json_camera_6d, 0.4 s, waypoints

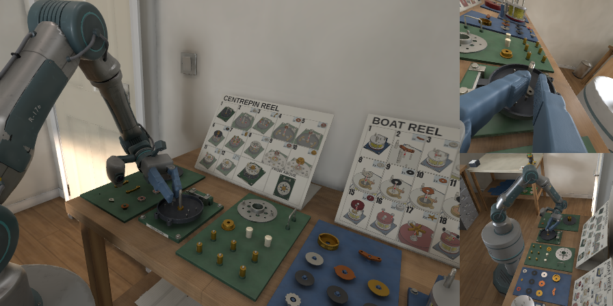R -155 111 701, 58 58 -57, -76 14 -63, 11. Base. Camera 431, 7 -93 -37
{"arm": {"position": [-0.155, 0.111, 0.701], "rotation": [0.290, -0.800, -0.526, -0.760, 0.141, -0.634], "gripper": 0.011}, "base": [0.000, 0.000, 0.000]}

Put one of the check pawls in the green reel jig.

{"arm": {"position": [-0.155, 0.117, 0.703], "rotation": [0.282, -0.797, -0.535, -0.775, 0.139, -0.616], "gripper": 0.010}, "base": [0.000, 0.000, 0.000]}
